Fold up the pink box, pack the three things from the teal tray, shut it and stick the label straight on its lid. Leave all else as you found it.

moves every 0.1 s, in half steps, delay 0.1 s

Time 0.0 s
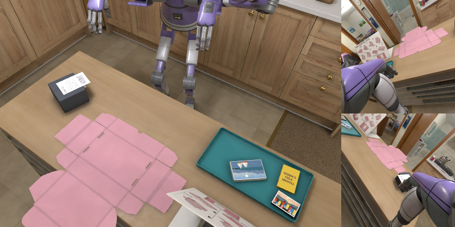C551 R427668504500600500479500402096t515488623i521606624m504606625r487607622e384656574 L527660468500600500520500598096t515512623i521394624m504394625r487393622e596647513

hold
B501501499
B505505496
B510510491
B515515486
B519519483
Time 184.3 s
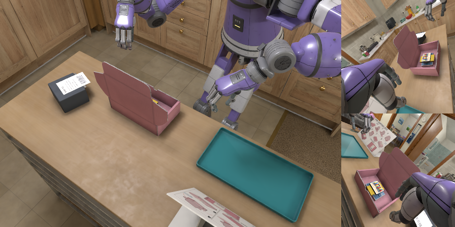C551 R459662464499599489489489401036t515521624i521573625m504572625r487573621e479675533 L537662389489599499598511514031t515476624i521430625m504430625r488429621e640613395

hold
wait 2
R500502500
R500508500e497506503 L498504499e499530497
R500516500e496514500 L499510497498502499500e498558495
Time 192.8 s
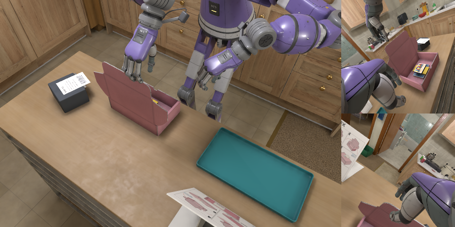C551 R478641399500600500442500418036t515521624i521573625m504573625r487573621e466606490 L528663412483598508592512538027t515473624i521432625m504431625r488431621e630630437

L467490453528480515500t500500501i500501500m501500500
L467490453528478517500t500505501i500497501m500499500
L467492453528478517500
L468492455528480515500
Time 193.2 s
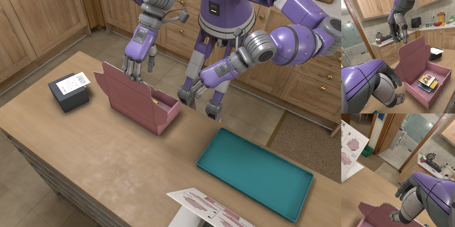C551 R478641399500600500442500418036t515521624i521573625m504573625r487573621e466606490 L521660403470592525583513554022t515470624i521434625m504433625r488431621e623634433

L468492455528480515500
L467492453528480515500
L467492453528480515500
L468492455528478515500
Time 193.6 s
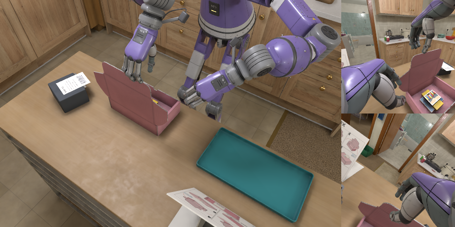C551 R478641399500600500442500418036t515521624i521573625m504573625r487573621e466606490 L514658394456581538573508567027t515474624i521432625m504432625r488431621e615637430

L467494457527478515500e466506489
L460500459527480515500e461508489
L454506465523482513500
L455518485513488510500
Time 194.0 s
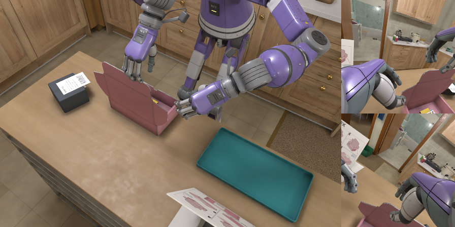C551 R478641399500600500442500418036t515521624i521573625m504573625r487573621e466606490 L506657385441567546562501578027t515474624i521432625m504432625r488431621e607640427

L461520500
L479518505
hold
hold
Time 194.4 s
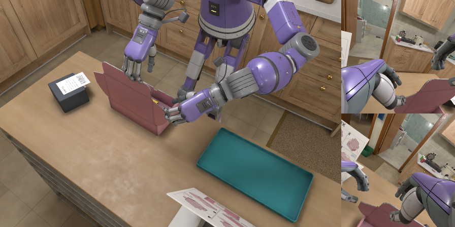C551 R478641399500600500442500418036t515521624i521573625m504573625r487573621e466606489 L498660383436561547558498581027t515474624i521432625m504432625r488431621e601643426

L500500500
R500502500 L497502503
R500510500 L484516513
R500518500 L469530524
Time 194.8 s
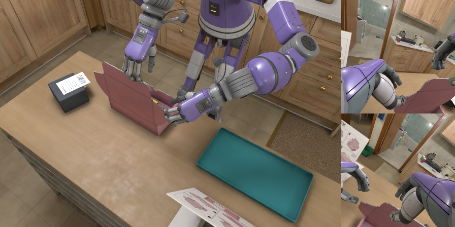C551 R478641399500600500442500418036t515521624i521573625m504573625r487573621e466606489 L497660384436561546558499582027t515474624i521432625m504432625r488431621e601643426

R500526500499502502500 L460540532
R501528503 L457540533t500498500i500502500m500502500r500502500
R503528503 L464534527t500496500i500504500m500504500r500505500
R503524503 L474526518i500504500
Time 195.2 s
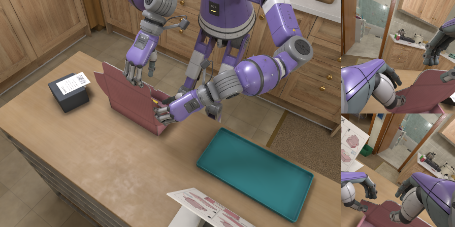C551 R478646400500600500441500419036t515521624i521573625m504573625r487573621e465609490 L489668390436562547558498581025t515473624i521433625m504433625r488432621e598646427

R503518503 L487512510497500501500t500497500i500504500m500504500r500505500
R504514506 L497504503t500497500i500504500m500504500r500505500
R504510506 L500500500500500500500i500504500m500504500r500505500
R504508506 Lt500497500i500504500m500504500r500505500
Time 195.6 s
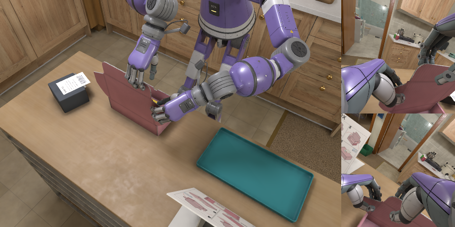C551 R479650401500600500441499419036t515521624i521573625m504573625r487573621e464611490 L487671392436562546558500581015t515469624i521438625m504438625r488439621e596648427

R511504515497500503500 Lt500497500i500505500m500504500r500505500
R520504527491500507500 Li500505500m500504500r500505500
R524508533487500510500 Lt499497500i500505500m500504500r500505500
R525514535485500511500e476502518 Lt499501500i500505500m500504500r500505500
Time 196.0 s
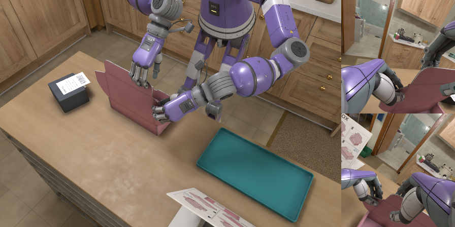C551 R482651404496600495441494419036t515521624i521573625m504573625r487573621e461612492 L487671392436562546558499581008t515467624i521444625m504443625r488445622e596648427

R525524535485500511500i500499500e478504517 Li500505500m500505500
R524534533482500512500 Lm500505500
R520544527484500513500i500498500r500500501 Lt502485497i500504498m500501499r500502500
R517550522484500513500i500497500m500498500 Lt503471491i499510495m501503497
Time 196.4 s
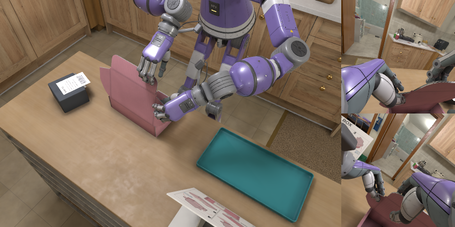C551 R486655411487597482443478421038t515521624i521575625m504574625r487573621e456613495 L487671392436562546558499581009t514474625i521450626m504449625r488449622e596648428

R513556516484500513500i500496500 Lt506459483i498515491m501505496
R507558509484500513500i500494500m501497500 Lt507459480i499514492m501506496r501508496
R501560503485500511500i500492500m501496500r500500499 Lt509460480i499510495m500506497
R497562497486500509500i500491499m500495499e503534497 Li499508496
